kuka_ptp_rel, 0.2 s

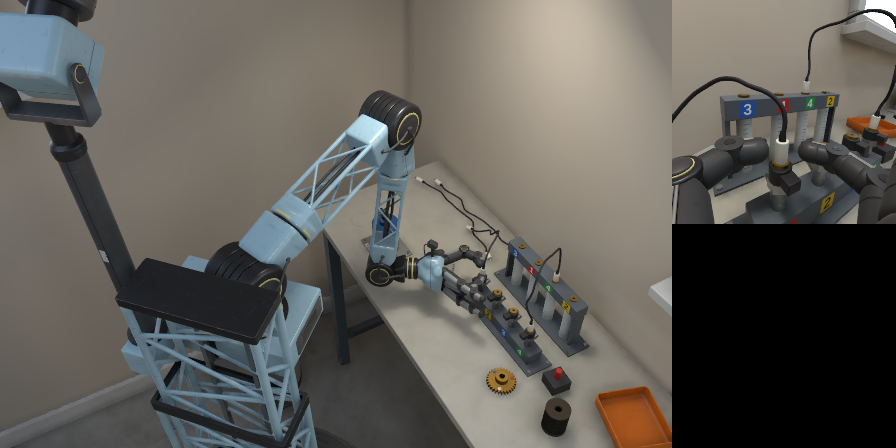R joints 23 68 -1 124 55 -98 99, 512 -437 122, 23 -97 3, -97 -23 2, 29, tips 0 -27 157, 30 121 160, 0 25 160, -30 121 160. Torso joints 635. Base. Camera -743 -604 1523, 65 31 -70, 36 -93 -7

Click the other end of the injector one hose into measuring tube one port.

GRIP(27.4)
SET_ring({ring_x 0.0, ring_y 1.4, ring_z -0.7})
